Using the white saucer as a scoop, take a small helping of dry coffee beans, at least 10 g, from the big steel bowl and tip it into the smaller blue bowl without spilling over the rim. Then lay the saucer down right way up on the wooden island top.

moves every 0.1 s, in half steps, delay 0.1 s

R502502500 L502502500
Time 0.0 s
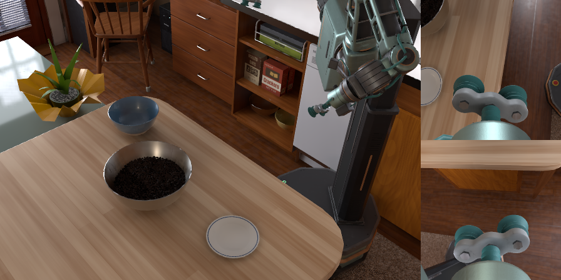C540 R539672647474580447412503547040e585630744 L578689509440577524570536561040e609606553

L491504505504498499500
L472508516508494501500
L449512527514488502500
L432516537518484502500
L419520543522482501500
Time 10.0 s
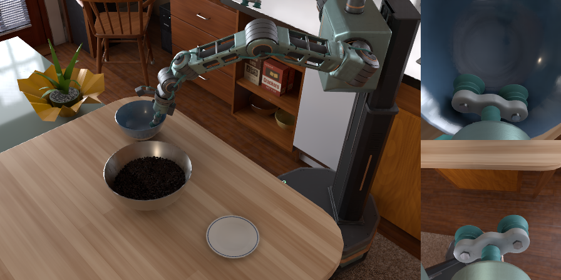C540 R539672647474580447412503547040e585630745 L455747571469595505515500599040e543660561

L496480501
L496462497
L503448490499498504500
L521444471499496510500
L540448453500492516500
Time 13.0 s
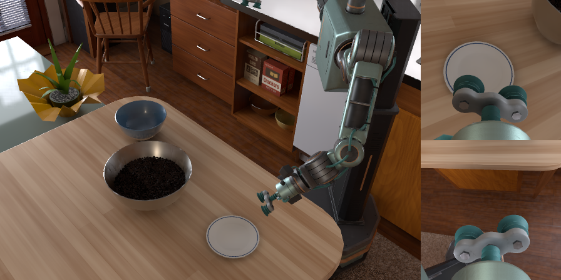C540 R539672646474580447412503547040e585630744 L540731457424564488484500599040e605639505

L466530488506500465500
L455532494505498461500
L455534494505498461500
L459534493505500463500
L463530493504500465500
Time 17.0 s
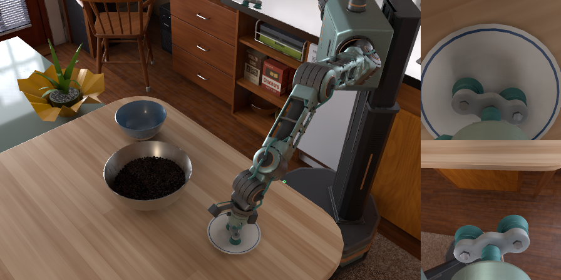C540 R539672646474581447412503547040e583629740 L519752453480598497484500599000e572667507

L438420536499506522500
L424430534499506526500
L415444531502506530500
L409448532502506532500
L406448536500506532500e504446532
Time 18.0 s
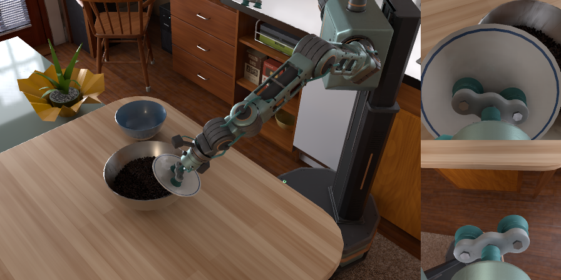C540 R540672647474580447412503547040e583629740 L474717477432574498496498600000e570653515

L397478547498506533500
L397488547500506528500
L395500548501504522500e454532532
L399510545500502514500e450544537
L414512541e452544538
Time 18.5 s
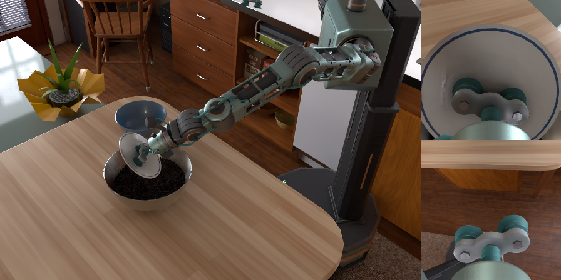C540 R540672646474580447412502547040e583629740 L447714490418558501500499600000e559667520

L436512532e460538535
L464506519500500502500
L485502506
hold
hold
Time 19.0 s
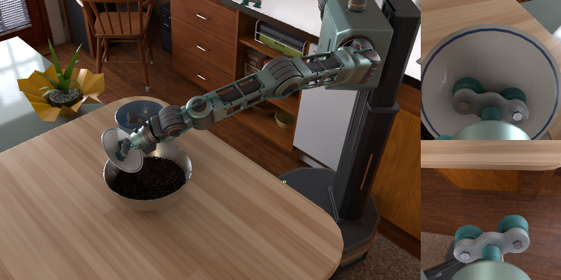C540 R540672647474580446412503547040e583629741 L439714495418557500500500600000e553675524

hold
hold
L497524492502500500500
L499542494502500498500
L503560496499500496500
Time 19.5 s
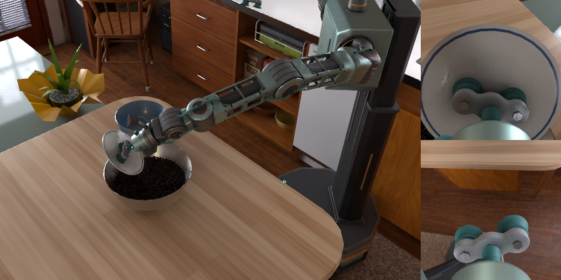C540 R540672647474580447412503547040e583629741 L440719495419558501500499600000e553677524

L506568497499500496500
L510570497501500494500
L514564496501500492500
L518556496501500490500
L522552497501500490500
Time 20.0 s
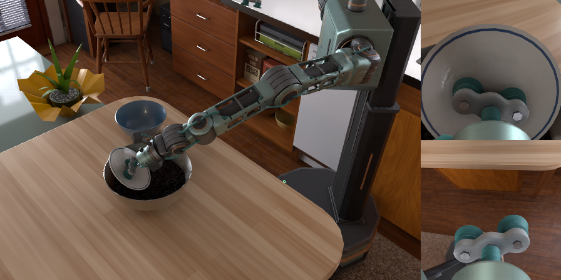C540 R540672647474580447412503547040e583629741 L443734495423563500499499600000e553681523

L526546497500500488500
L530542496500500484500
L534534496501500480500
L536524497501502478500
L536516495501502474500
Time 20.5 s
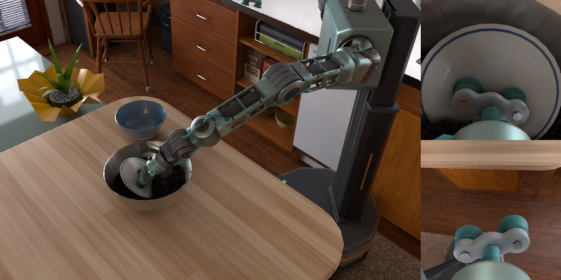C540 R540672647474580446412503547040e583629741 L453743495435576500499499600000e554677522

L532506496500500472500
L522494495501500474500
L512480497501500476500
L504466498502500482500
L500460500501500490500
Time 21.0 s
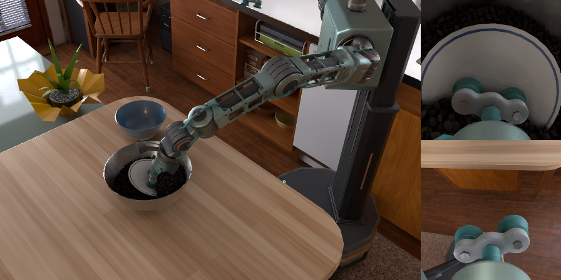C540 R540672647474580447412503547040e583629740 L459740495455589500499499600000e552674525

L498462498499500496500
L498472496500502498500
L496486497
L493498495502500500500
hold
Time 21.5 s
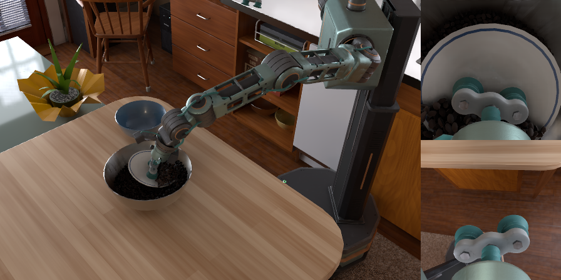C540 R540672647474580447412503547040e583629740 L460733495458591500499499600000e552672526

hold
hold
hold
hold
hold
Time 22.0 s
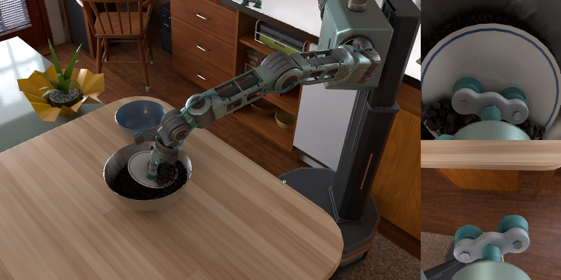C540 R540672647474580447412503547040e583629740 L460733495458591500499499600000e552672526

hold
hold
hold
hold
hold
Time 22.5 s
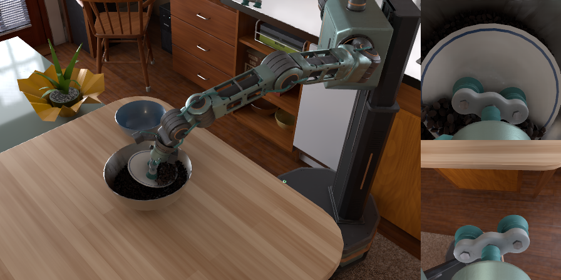C540 R540672647474580447412503547040e583629740 L460733495458591500499499600000e552672526

hold
L500498498502500498500
L504494499501500492500
L508488499501500490500
L510482501500500488500
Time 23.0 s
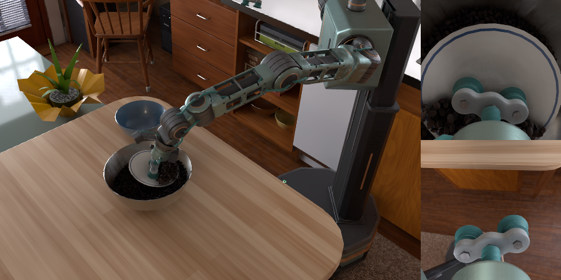C540 R540672647474580447412503547040e583629740 L461732495462592501498499600000e552672527

L508476503500500488500
L505474509500502488500
L501476522500502488500
L494480535501502490500
L490486548501504490500
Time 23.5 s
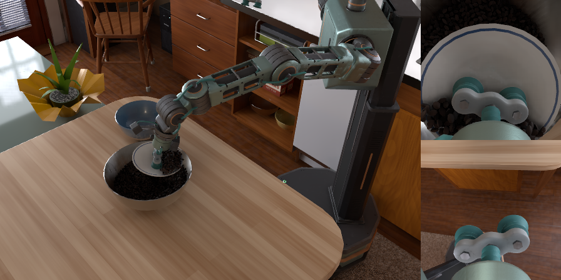C540 R540672647474580447412503547040e583629740 L464726499473596501499499600000e551669530

L485492558501504490500
L482496567501504492500
L481500573501506492500
L481500575501506494500
L481502575501504494500
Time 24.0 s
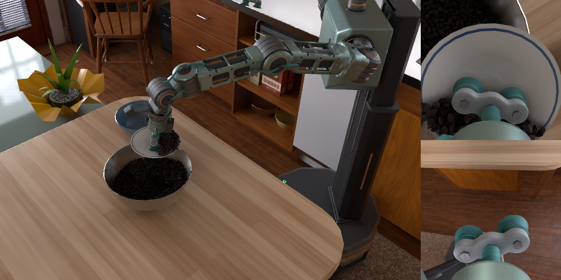C540 R540672647474580447412503547040e583629740 L460724519482598501503499600000e546667542

L479502575501504496500
L477506573500504498500
L477510571500506500500
L477512571502506502500
L477514571503504506500
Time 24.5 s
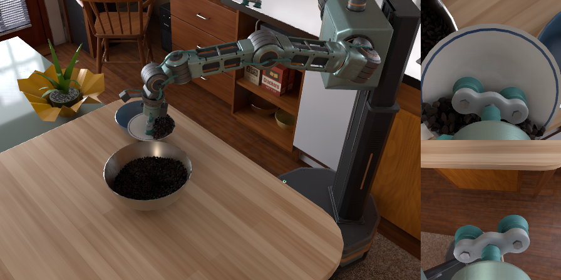C540 R540672647474580447412503547040e583629740 L454725539485599502507499600000e542668553

L475514572501504508500
L473516572501504508500
L473518570503504508500
L473520570503504510500
L474518566502504512500
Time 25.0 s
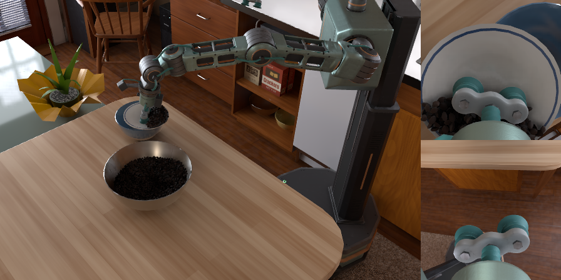C540 R540672647474580447412503547040e583629741 L447729558479598504511499599000e539671562

L477516559502504512500
L480512551503504512500e495512541
L483510540503504510500e497512537
L488510530501502506500e498506533
L492504517e499498526
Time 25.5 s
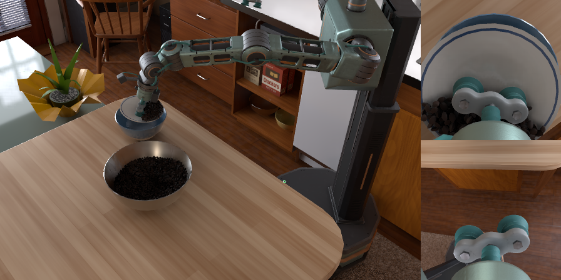C540 R540672647474580447412503547040e583629741 L443733571471596505514499599000e538675568

Le500494516
hold
hold
hold
hold
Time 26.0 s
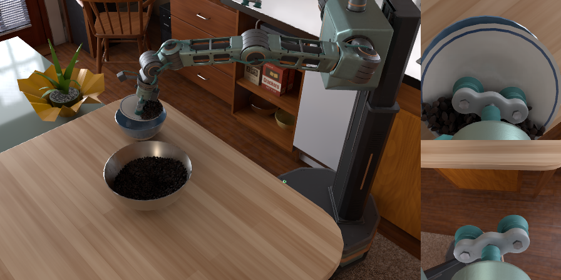C540 R540672647474580447412503547040e583629741 L442733572471595505514499599000e538676569

L498502496
L496504497
L498504496
hold
hold
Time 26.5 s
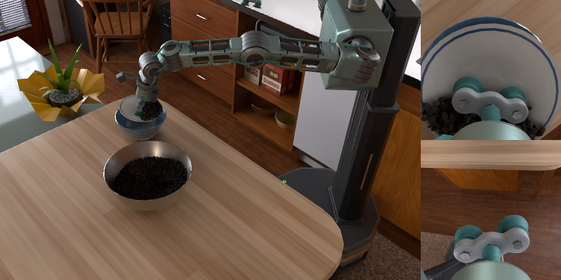C540 R540672647474580447412503547040e583629741 L442733572471596505514499599000e537677570

hold
L484504500503500512500
L468506502505500522500
L458508503506502530500
L454506504506502533500
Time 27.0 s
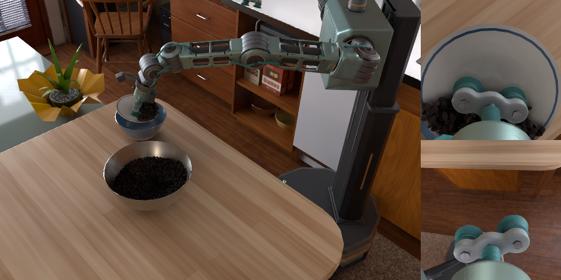C540 R540672647474580447412503547040e583629741 L438734572462592507514499599000e537677569

L462502505507500537500
L474496503507500539500
L490490503507500539500
L504488501507500537500
L510486499507500537500e520450463
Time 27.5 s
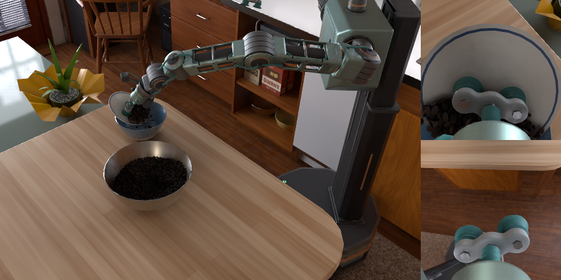C540 R540672647474580447412503547040e583629741 L431734573434574511515499599000e539672560

L512486498507500535500e518462467
L512488498506500531500
L510490499505502526500
L506494497502502516500
hold
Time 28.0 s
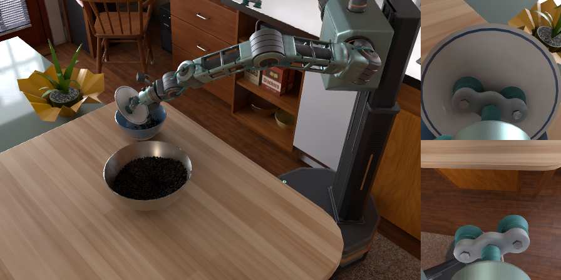C540 R540672647474580447412503547040e584630742 L434730573417553513515499599000e544664549

hold
hold
hold
hold
L500502498
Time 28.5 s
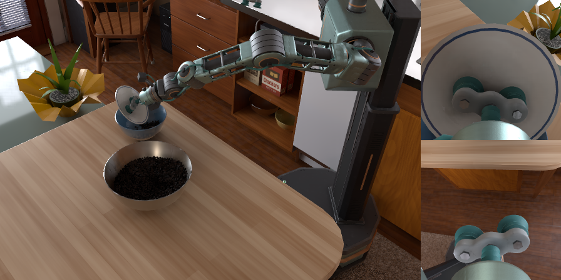C540 R540672647474580447412503547040e584630742 L434730573416553513516499599000e544664549

hold
hold
hold
hold
hold
